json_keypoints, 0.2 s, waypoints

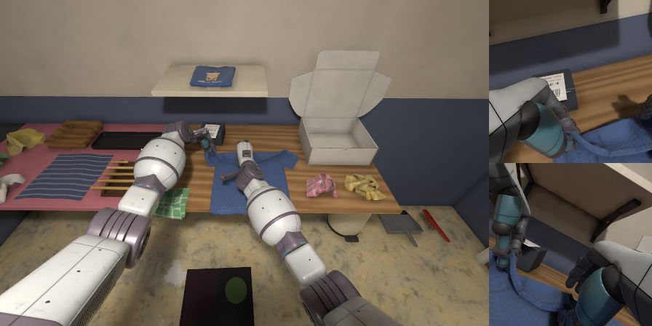R 940 13 823, 64 8 -77, 77 -5 63, 40, tips 22 28 153, 30 88 155, 6 88 154. L 982 155 824, 6 -38 -92, -100 -3 -5, 0, tips 18 -46 154, 31 -61 154, 6 -63 153. Base. Head 0 43. Camera 164 0 1505, 73 0 -68, 0 -100 0
{"right": {"points": [864.0, 3.4, 915.4, 917.4, 14.3, 804.3, 963.5, 11.2, 842.3], "thumb": [21.6, 27.5, 152.9], "index": [29.8, 87.5, 154.6], "middle": [6.0, 88.0, 154.5]}, "left": {"points": [975.2, 200.2, 934.9, 971.9, 154.5, 823.5, 991.9, 155.0, 824.5], "thumb": [18.4, -46.0, 154.2], "index": [30.5, -61.1, 154.3], "middle": [6.5, -62.8, 153.1]}, "base": [0.0, 0.0, 0.000], "head": [-0.001, 0.752]}

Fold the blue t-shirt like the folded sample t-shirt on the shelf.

{"right": {"points": [863.3, 4.3, 913.7, 920.9, 15.4, 806.0, 960.3, 12.2, 838.9], "thumb": [21.6, 31.2, 152.9], "index": [29.8, 83.1, 154.6], "middle": [6.0, 83.4, 154.4]}, "left": {"points": [975.2, 200.3, 934.9, 971.9, 154.6, 823.5, 991.9, 155.2, 824.5], "thumb": [22.8, -66.3, 147.6], "index": [29.3, -50.6, 149.8], "middle": [6.6, -60.1, 151.8]}, "base": [0.2, 0.0, 0.000], "head": [-0.003, 0.752]}
